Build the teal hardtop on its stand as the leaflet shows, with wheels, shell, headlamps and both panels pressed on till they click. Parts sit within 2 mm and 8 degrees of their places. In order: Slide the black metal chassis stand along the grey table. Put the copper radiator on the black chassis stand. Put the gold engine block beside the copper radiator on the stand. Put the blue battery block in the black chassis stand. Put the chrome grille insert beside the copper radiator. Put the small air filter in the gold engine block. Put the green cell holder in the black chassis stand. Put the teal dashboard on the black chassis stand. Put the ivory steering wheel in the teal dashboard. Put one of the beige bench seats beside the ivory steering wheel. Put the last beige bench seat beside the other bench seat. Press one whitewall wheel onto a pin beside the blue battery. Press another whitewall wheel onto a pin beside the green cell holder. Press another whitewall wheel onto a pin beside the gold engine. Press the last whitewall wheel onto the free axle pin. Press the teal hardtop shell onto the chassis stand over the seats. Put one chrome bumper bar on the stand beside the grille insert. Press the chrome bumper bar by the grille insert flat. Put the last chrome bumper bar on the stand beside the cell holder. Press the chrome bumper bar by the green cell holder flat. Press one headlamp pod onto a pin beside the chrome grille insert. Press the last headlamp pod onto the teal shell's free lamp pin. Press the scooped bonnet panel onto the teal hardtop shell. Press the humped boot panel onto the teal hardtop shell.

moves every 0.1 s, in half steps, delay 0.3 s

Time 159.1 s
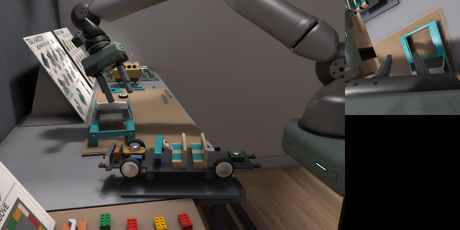C517 R466549460537589475410541511048e532473475

R479504636535482520500
R479506636535482520500
R479506636536484517500
R479504636536484517500e507504521
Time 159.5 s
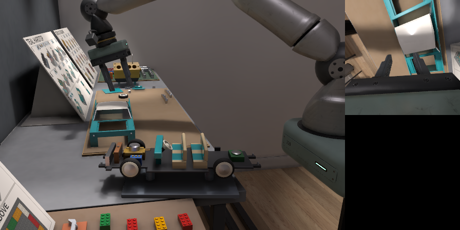C517 R462549490525597502403525508048e535471477

R479506636535482515500e508506523
R481506635537482514500e504510520
R478510634539484514500
R479516631539484514500
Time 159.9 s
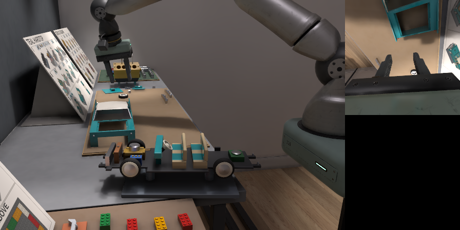C517 R458549520511595530401511501048e536472482

R480530623536484513500
R483546601533486510500
R488556571527490508500
R491558539520492506500
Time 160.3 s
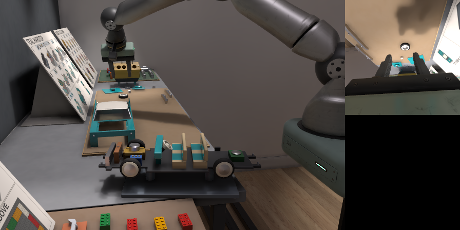C517 R454552549497583556400503491048e535477486

R496552517511494504500
R498540505505496502500
R498520501
hold
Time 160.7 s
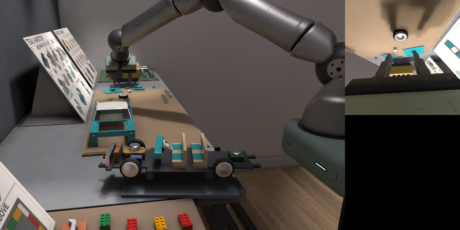C517 R451563563490572569401500485048e531484486

hold
hold
R504514500
R507528501
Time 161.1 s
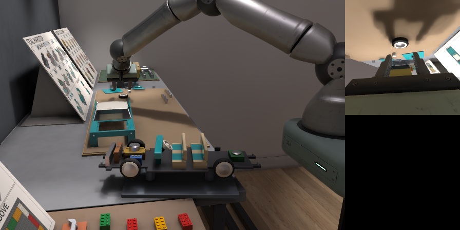C517 R451567563488571570401500483048e530485486

R504530500
R499524498
R499518498
R500512500
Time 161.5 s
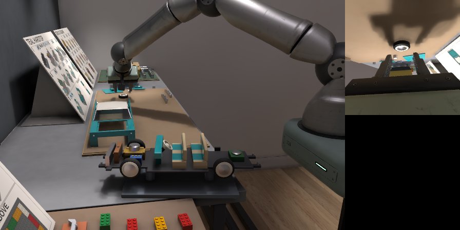C517 R452571564488571570401500483048e530486486

R500506500
R500502500
hold
hold
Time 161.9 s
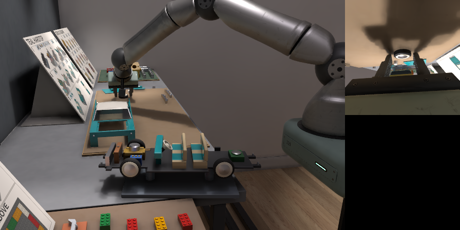C517 R452574563488571570401500483048e529488486

R500500500500500500460
R500500500500500500460
R500500500500500500460
R500500500500502500490
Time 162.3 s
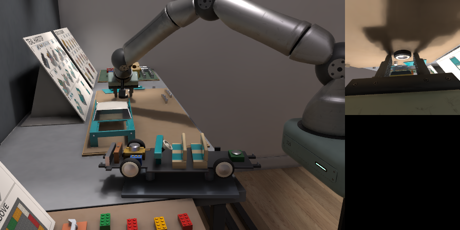C517 R452574563488571570401500483046e529488486

R503490497497502499490
R504474489497500499490
R516464471490502498500
R529468441481506495500
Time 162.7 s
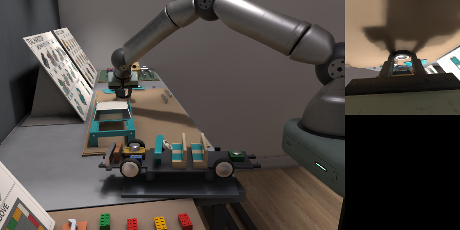C517 R452572563489571569401500484038e529488486

R544474415472510495500e539438498
R553478392466514491500e545436498
R561482379462514488500
R563484374460514489500
